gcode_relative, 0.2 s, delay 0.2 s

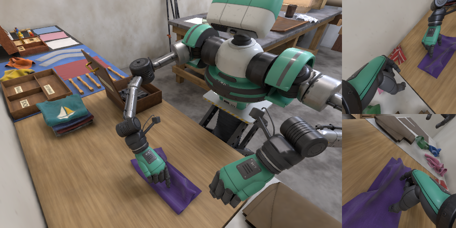R 516 51 22, -7 -1 -100, -6 100 0, 59, tips 15 -4 124, 15 98 126, 6 43 74, -10 40 66, -22 39 60. L 482 283 190, 1 -9 -100, -92 38 -5, 20, tips 15 -22 124, 15 -72 125, 6 -43 75, -10 -40 66, -22 -39 60. Base. Camera 749 384 641, -51 -59 -63, -75 66 0

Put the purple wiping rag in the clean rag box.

T1 G91 G1 X0.2 Y0.1 Z-1.4 A0.0 B0.0 C0.0 S58.5
